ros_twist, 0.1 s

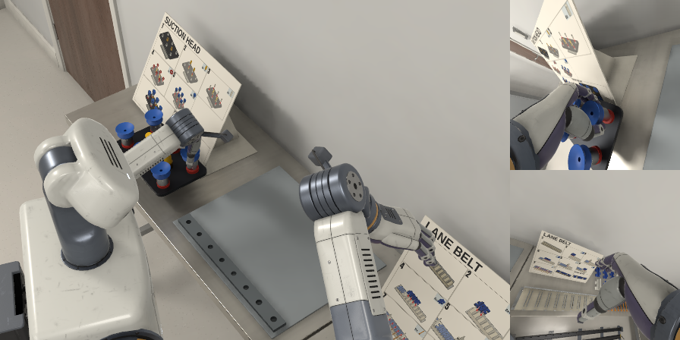R 500 -118 519, 0 0 -100, 100 0 0, 96, tips 15 -12 123, 21 106 124, 4 106 125, -13 107 122, -28 104 102. L 315 642 102, -15 5 -99, -34 -94 1, 35, tips 15 -22 125, 24 -72 126, 6 -71 126, -10 -41 60, -21 -40 54. Base. Camera 122 -775 1445, 18 69 -70, 96 -28 -3

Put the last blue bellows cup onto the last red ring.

right_twist: {linear: {x: 0.000, y: 0.000, z: 0.000}, angular: {x: 0.00, y: 0.00, z: 0.00}}
right_gripper: {position: 0.096}
right_thumb: {thumb_x: 0.000, thumb_y: 0.000, thumb_z: 0.000}
right_index: {index_x: 0.000, index_y: 0.000, index_z: 0.000}
right_middle: {middle_x: 0.000, middle_y: 0.000, middle_z: 0.000}
right_ring: {ring_x: 0.000, ring_y: 0.000, ring_z: 0.000}
right_little: {little_x: 0.000, little_y: 0.000, little_z: 0.000}
left_twist: {linear: {x: 0.001, y: -0.001, z: -0.008}, angular: {x: 0.00, y: 0.00, z: 0.00}}
left_gripper: {position: 0.032}
left_thumb: {thumb_x: 0.000, thumb_y: 0.000, thumb_z: 0.000}
left_index: {index_x: 0.000, index_y: 0.000, index_z: 0.000}
left_middle: {middle_x: 0.000, middle_y: 0.000, middle_z: 0.000}
left_ring: {ring_x: 0.000, ring_y: 0.000, ring_z: 0.000}
left_little: {little_x: -0.004, little_y: 0.000, little_z: 0.015}
cmd_vel: {linear: {x: 0.000, y: 0.000}, angular: {z: 0.00}}
